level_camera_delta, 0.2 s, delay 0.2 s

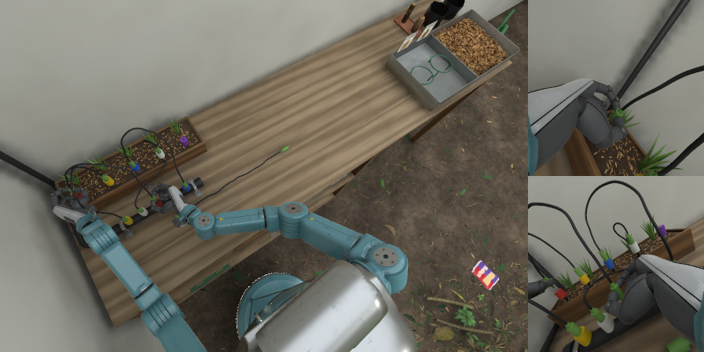R -319 955 278, -96 29 -3, -4 0 100, 2, tips 19 35 106, 18 59 107, 7 46 62. L -545 896 293, -20 30 93, 98 0 21, 2, tips 17 -34 107, 24 -56 107, 7 -45 62. Base. Camera 1047, 6 93 36, 100 -7 0

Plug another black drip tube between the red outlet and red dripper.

R500500500500500500498t501511495i502489493m500500500 L500502500501500476498t503490495i497512492m500500501 B500500500
